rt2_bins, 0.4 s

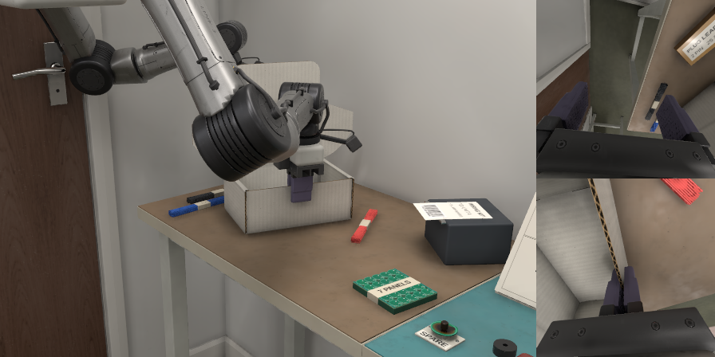R 348 -266 69, 0 0 -100, -31 -95 0, 3. L 439 88 145, 0 0 -100, 0 -100 0, 94. Base. Camera -382 -1101 480, 58 74 -32, 79 -62 0

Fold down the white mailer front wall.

0 96 126 128 128 128 71 254 128 128 128 128 128 128 0 128 128 128
